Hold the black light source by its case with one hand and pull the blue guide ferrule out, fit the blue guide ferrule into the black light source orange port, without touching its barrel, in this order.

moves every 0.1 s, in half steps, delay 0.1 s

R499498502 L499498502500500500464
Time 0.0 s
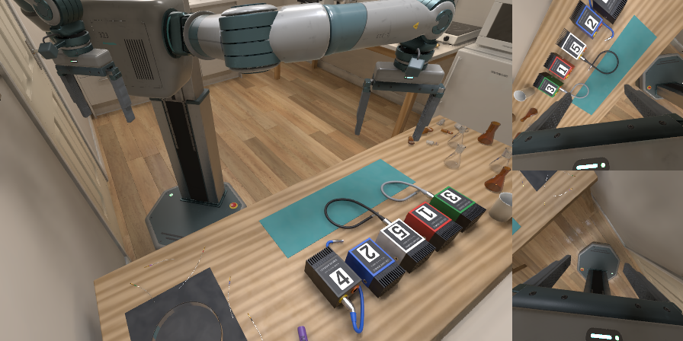C541 R398590411500600500403500523128e337468435 L581598394500600500403500523128e499531374

L492504494498496499500
L484512479494492500500
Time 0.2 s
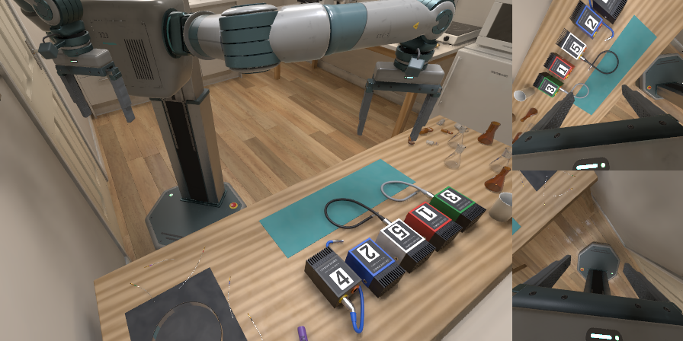C541 R398590411500600500403500523128e336468435 L581598394500600500403500523101e499531374

L472526453489484499500
L459540428483476498500
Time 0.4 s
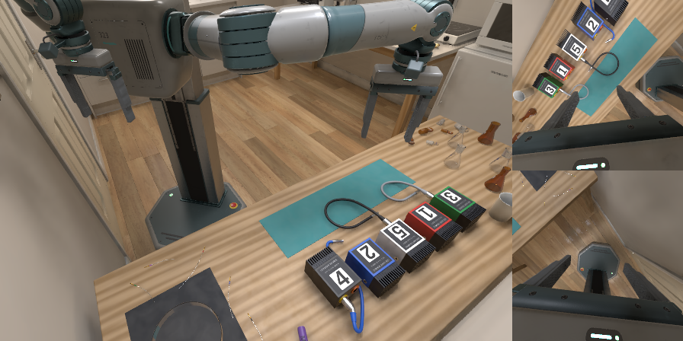C541 R398590411500600500403500523128e336468435 L580600392500600499402501521092e498532374

L448554408481470497500
L441562397476466496500
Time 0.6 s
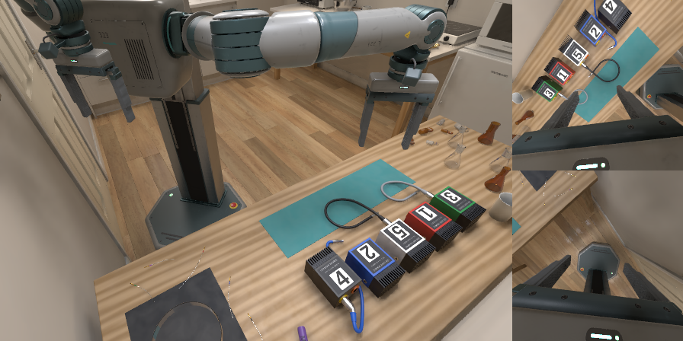C541 R398590411500600500403500523128e336468435 L577603386501600494401502514092e495533372

L440564391474464496500
L437566390474462496500
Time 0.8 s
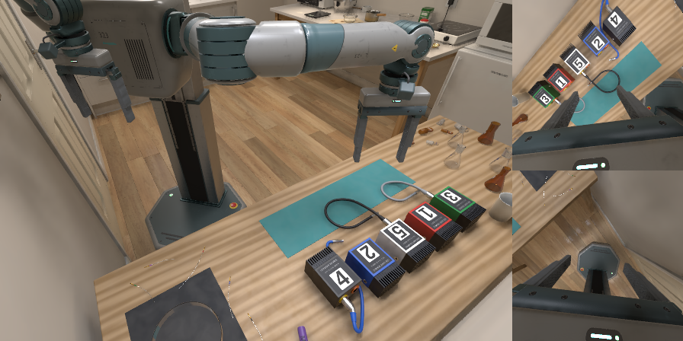C541 R398590411500600500403500523128e336468435 L573608378503599488400504505092e489534370

L439566389474462496500
L439566389474462494500
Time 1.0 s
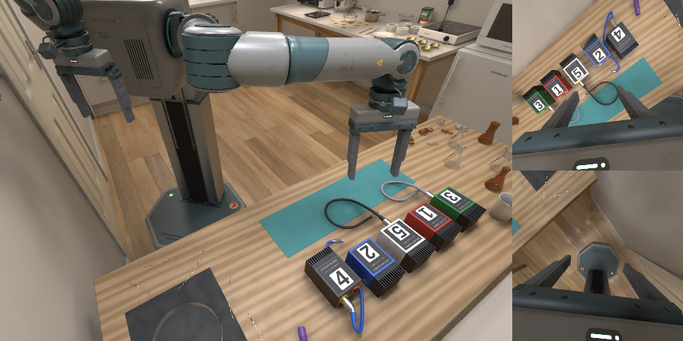C541 R398590411500600500403500523128e337468435 L568614369506598482400505494092e483537368

L439566389474462494500
L437564390472462495500
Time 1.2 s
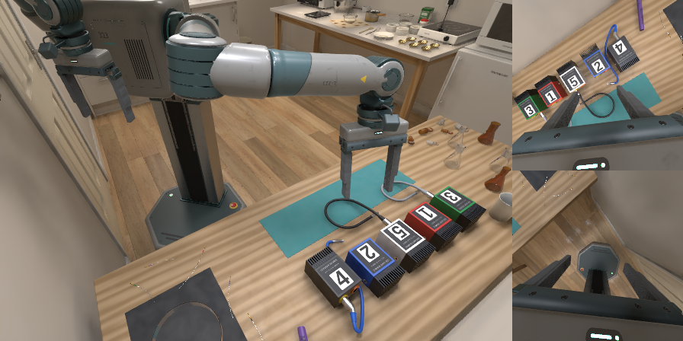C541 R398590411500600500403500523128e337468435 L563619360509597476401506484092e476539366

L439564389472462497500
L439564389472462497500
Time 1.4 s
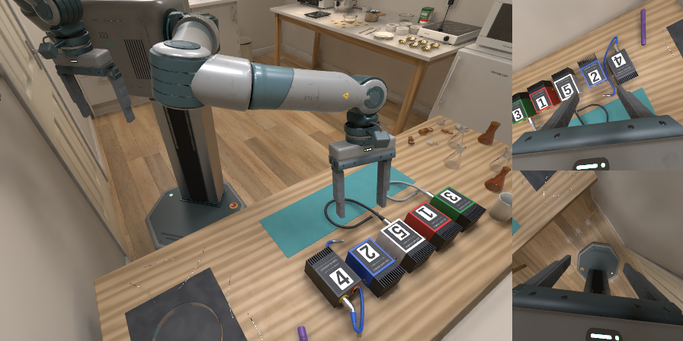C541 R398590411500600500403500523128e337468435 L559624351513595470404505473092e469542364

L440564393474464496500
L443560397474464496500
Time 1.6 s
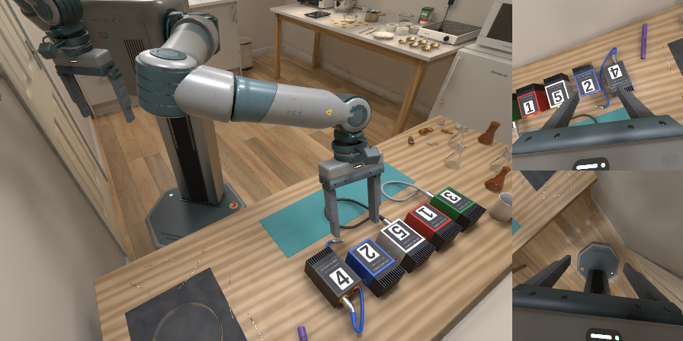C541 R398590411500600500403500523128e337468435 L554630342517592465407504463092e462545364

L449552412478468495500
L459540428483474496500
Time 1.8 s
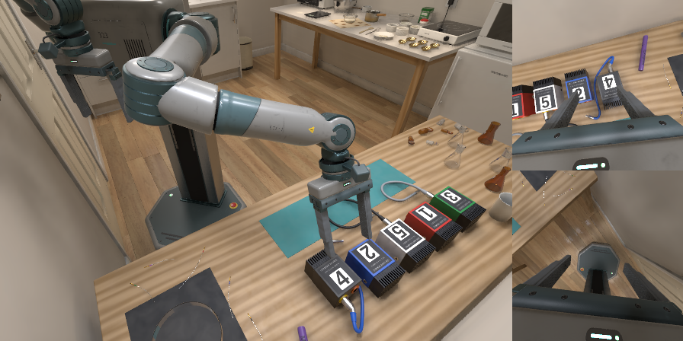C541 R398590411500600500403500523128e337468435 L550635334522590461411502454092e455549363

L472526453487484497500
L484514475
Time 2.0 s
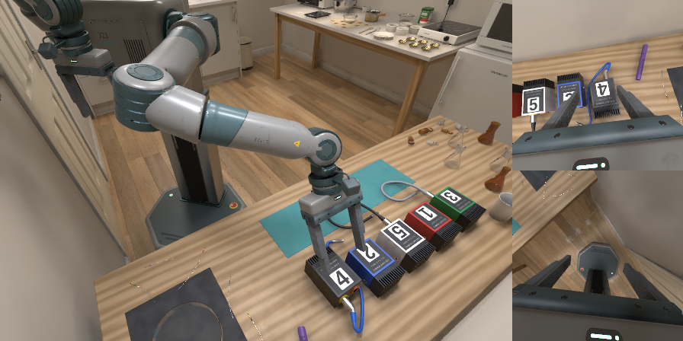C541 R398590411500600500403500523128e337468435 L547638328526588459415501448092e450552363

hold
hold
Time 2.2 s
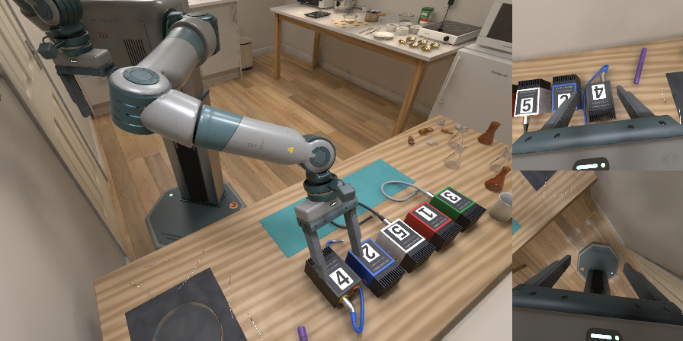C541 R398590411500600500403500523128e337468435 L546639326527587458416500446092e448553364

L498496500500500500500
hold
hold
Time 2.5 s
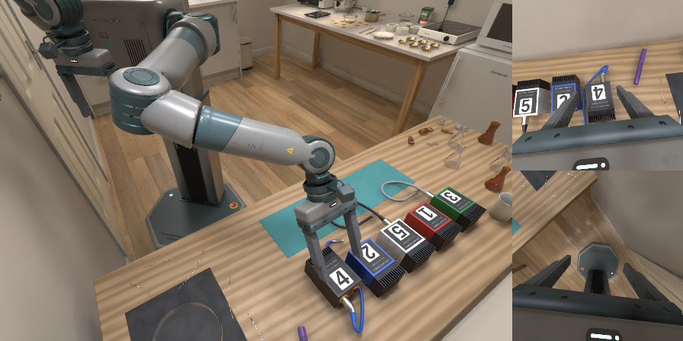C541 R398590411500600500403500523128e337468435 L546640326527586458416500446092e447553364

L499500502
L499512502
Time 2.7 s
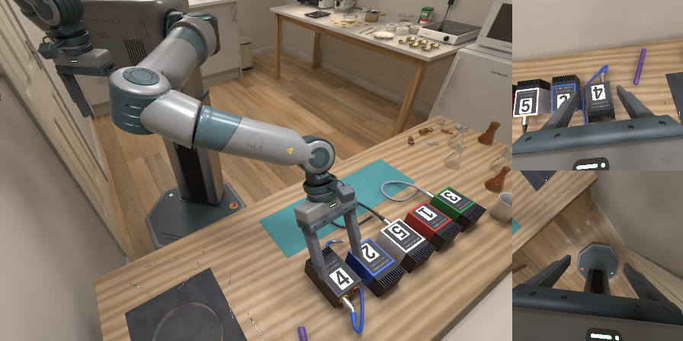C541 R398590411500600500403500523128e337468435 L545640326527587458416500446092e447553364

L500528502
L500546500
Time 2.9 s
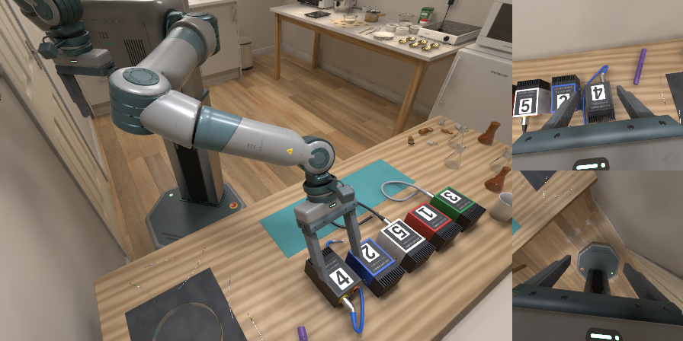C541 R398590411500600500403500523128e337468435 L545640326527587458416500446092e447554364

L500560498
L501568498
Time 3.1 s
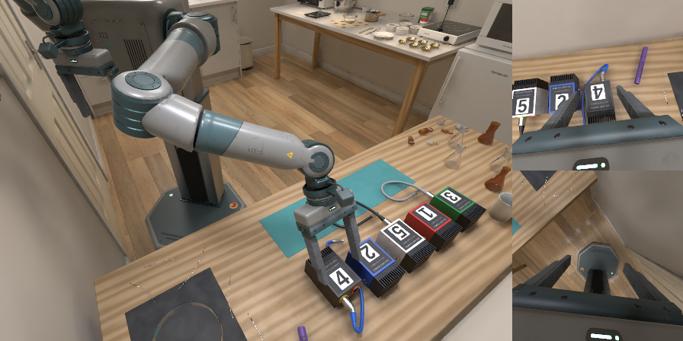C541 R398590411500600500403500523128e337468435 L546643326527587458416500446092e448556363

L501570498
L502562500
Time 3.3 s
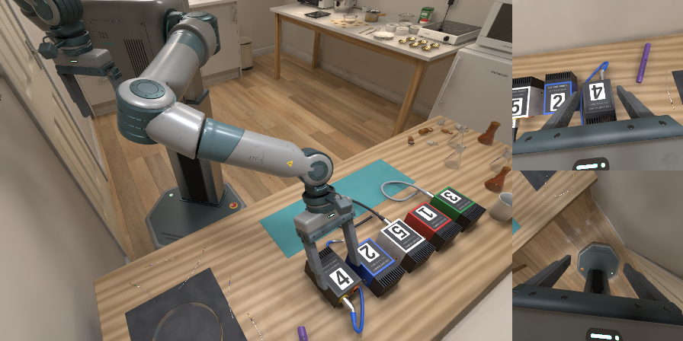C541 R398590411500600500403500523128e337468435 L546649325527587458416500446092e449560363

L500550500
L500530500
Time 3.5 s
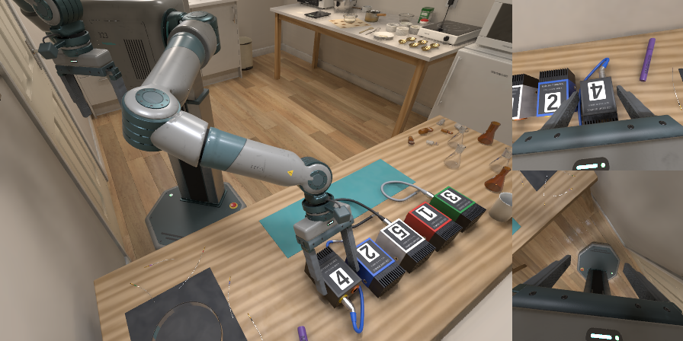C541 R398590411500600500403500523128e337468435 L546654325527587458416500446092e450564364

L498516500
L498504500
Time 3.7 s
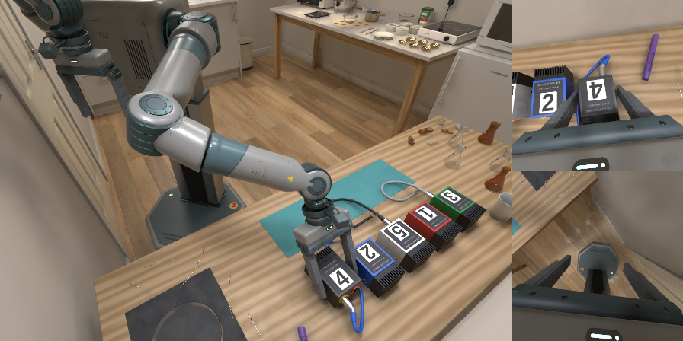C541 R398590411500600500403500523128e337468435 L546658325527587458416500446092e450566364

hold
hold
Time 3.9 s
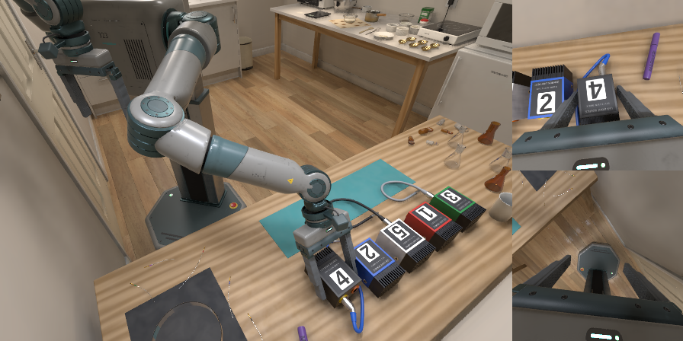C541 R398590411500600500403500523128e337468435 L546659325527587458416500446092e450567364

L499496502500500500460
L499496502500500500460
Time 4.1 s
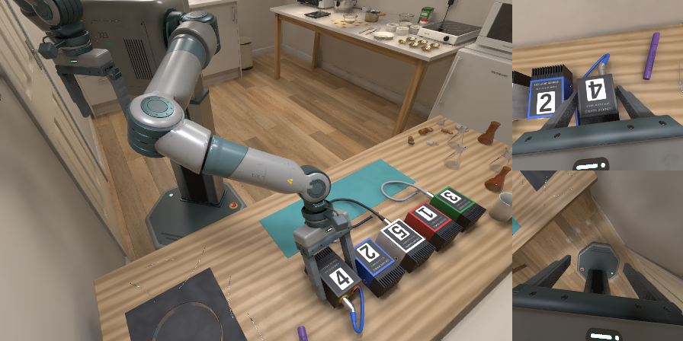C541 R398590411500600500403500523128e337468435 L546659325527587458416500446092e450567364

L499496502500500500460
L499496502500500500490
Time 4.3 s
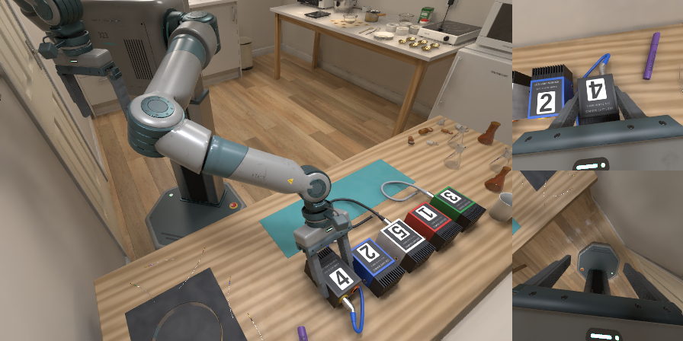C541 R398590411500600500403500523128e337468435 L546659325527587458416500446075e450567364

L499496502500500500490
L499496502500500500490
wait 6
L497494503
L497492505
hold
hold
hold
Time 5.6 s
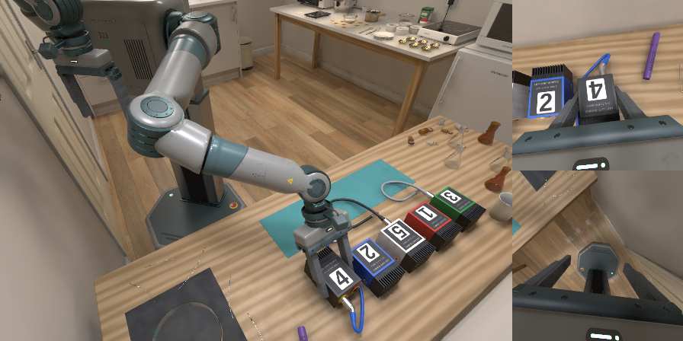C541 R398590411500600500403500523128e337468435 L546659325527587458416500446075e450567364

R500496502497494503460 L499472502
R503496497493486506460 L499448502
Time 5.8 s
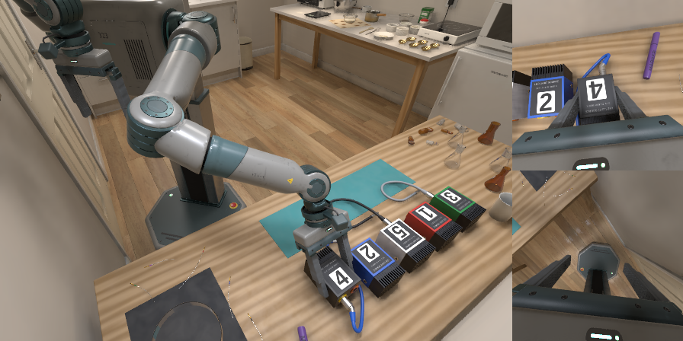C541 R398590411500600500403500523128e337468435 L546659325527587458416500446075e450567364

R506492492488476509460 L499412502
R510490489483468513500 L497382505
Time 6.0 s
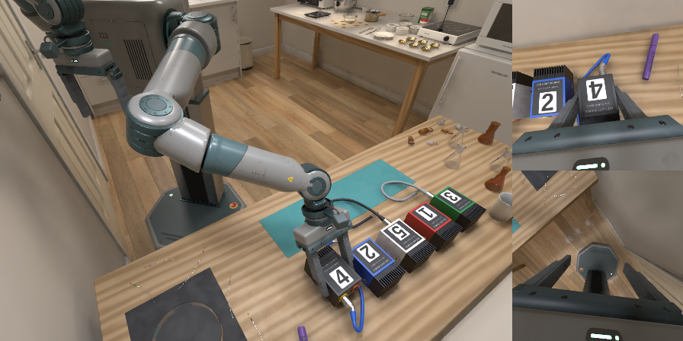C541 R398590410499600499402499521128e338468436 L546656325527587458416500446075e450565364

R513486486479462516500 L497360505
R515486486477458516460e558486525 L497348505
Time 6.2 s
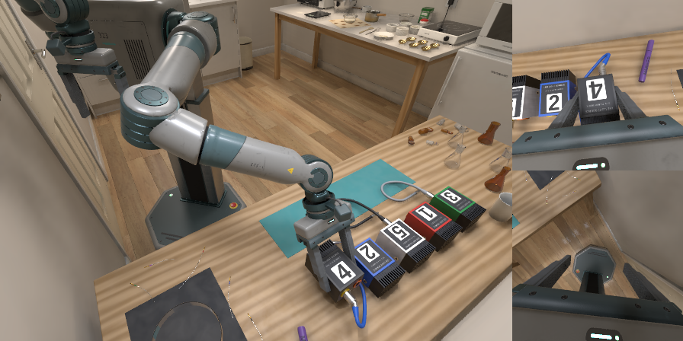C541 R399590409496600495401497513116e340467437 L546649325527587458416500446075e449560363

R516484484478456518460e558486527 L499344504
R516484482478456518466e545494516 L497342503
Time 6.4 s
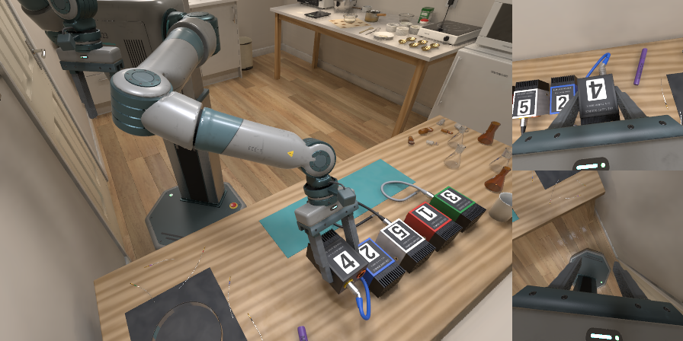C541 R400589408492599489400493503076e345466439 L546638325527587458416500446075e448552364

R518484481478456518500e534500504 L497340503
R518484481478456518500e529502501 L491340506500502500500
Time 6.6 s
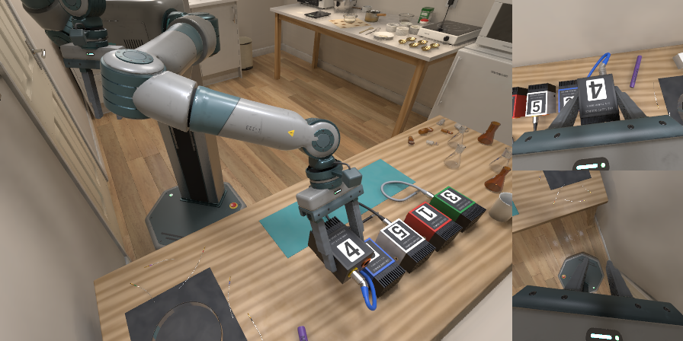C541 R401588407489598482401488491042e349465441 L546626325527587458416500446075e447543364

R518484483478456518500e520508491 L479344514499508502500
R518484483476456518500e518510489 L460352522499518502500
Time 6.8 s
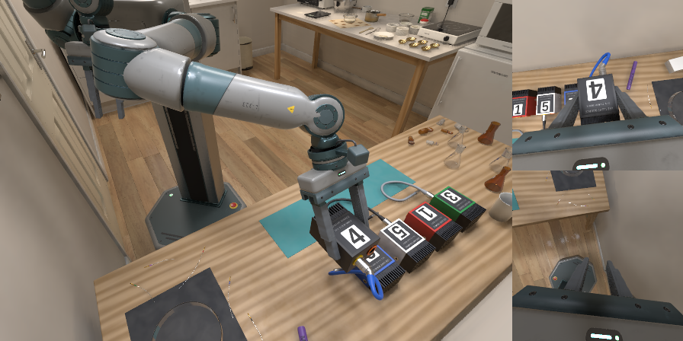C541 R403586405487596475404482480042e351465441 L545614325527587458416500446075e445535366

R521484484476456518500e509516477 L436372534498528507500
R520482483475456516500e512514481 L416398544498540507500
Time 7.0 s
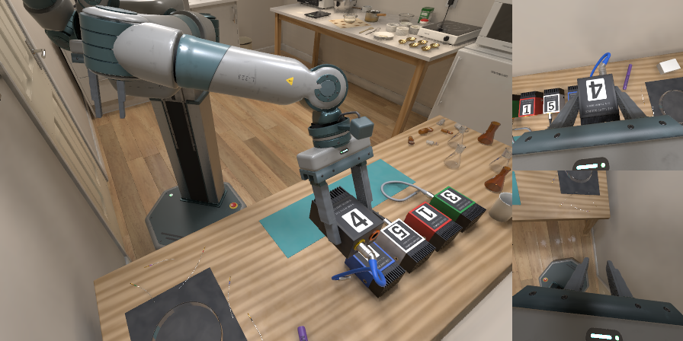C541 R405585403486594468408476470042e352465441 L543603326525587457414499449075e444527368

R522482480477456516500e517506494 L400430554499546511500
R522482480477456516500e516508492 L392454556499550511500
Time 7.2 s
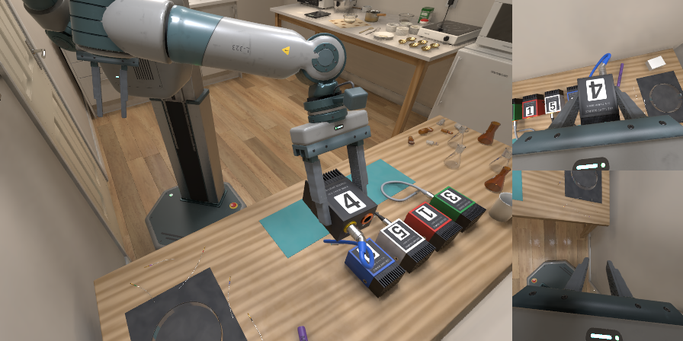C541 R406584402486591460413469461042e353466439 L538594329519587455410497457075e442520370

R522482482478456518500e513512484 L391470558499552511500
R523480484478456518500e512510489 L389478559499552511500
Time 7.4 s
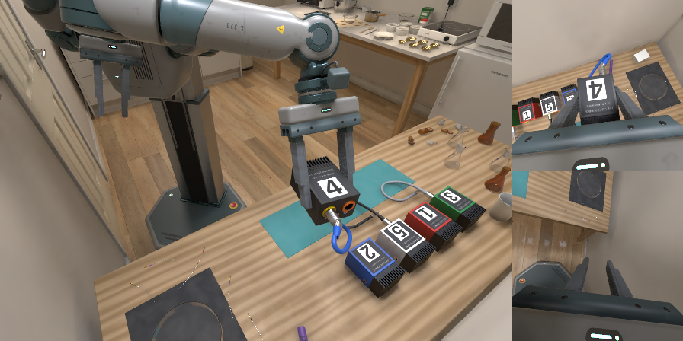C541 R408583400487588455418465455042e355466440 L532591332513587453406496466075e440514373

R522480482476456518500 L389482559499552511500
R523482484476456518500e513508493 L387482561499552513500
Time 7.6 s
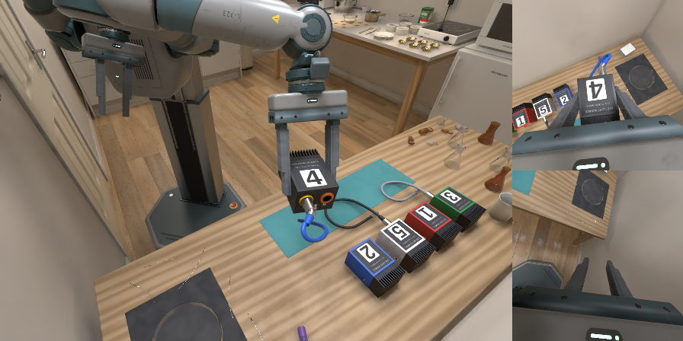C541 R410582398489584447428456447042e355467438 L522588338502587451402492482075e438510375

R523482486476456518500e503514481 L387482561499552513500
R525482485478456518500 L388482563499552513500
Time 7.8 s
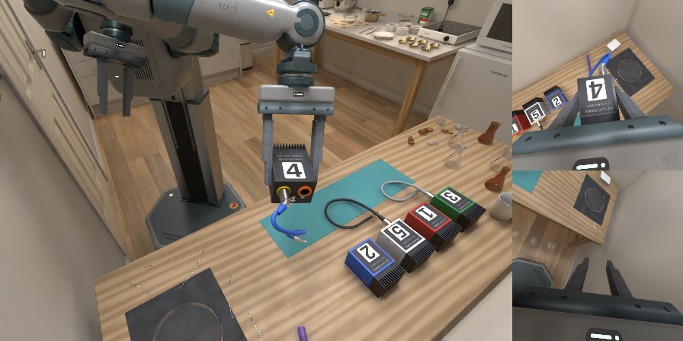C541 R412580397491580440437449441042e357467439 L513587342493587451401489496075e436506377

R525480484477456516500 L387482561499552511500
R525480484477456516500 L388482563499552511500
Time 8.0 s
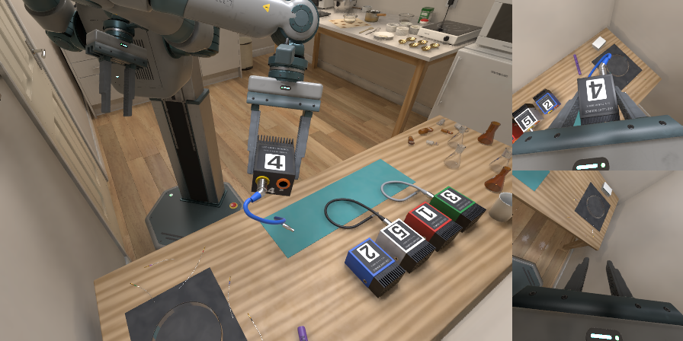C541 R414579395495576435447443438042e357469437 L505586347483587453401486510075e435503379

R525480485478456518500 L388482565499552511500
R526480487478456518500 L391482566499552513500
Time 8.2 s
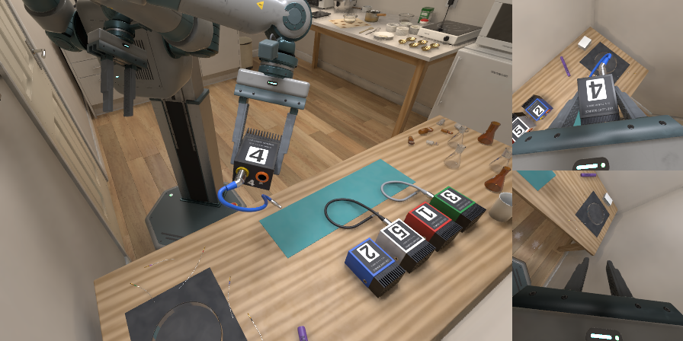C541 R416578394499572430457437435042e357469437 L497585351475586456404484523075e433501381

R528480487476456518500 L390482565499554513500e477472524
R528482487478456518500 L390482565499554513500e476472527
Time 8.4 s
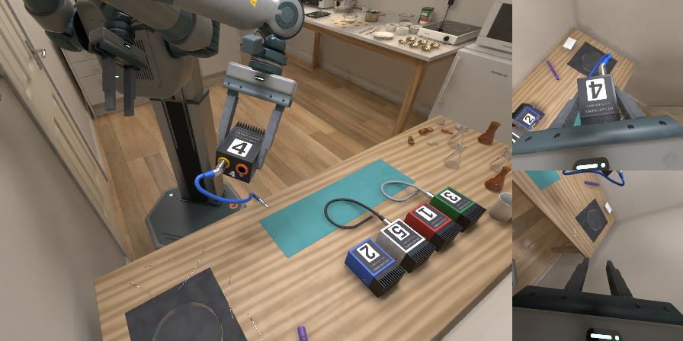C541 R418576392505567426468431435042e358468438 L488584356467585459409481536075e431498383

R528482489478456518500 L390482565497552513500e475464533
R526482489478456518500 L391482568497552513500e479448547
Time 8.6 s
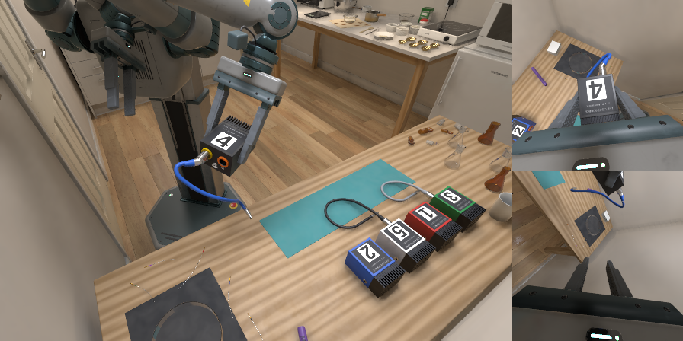C541 R420575391510563423480426436042e358468438 L480583361458584465415478549075e429496386

R527482491477456516500 L391480568499552513500e477448549
R527480491477456516500 L392480570499552511500e482442558
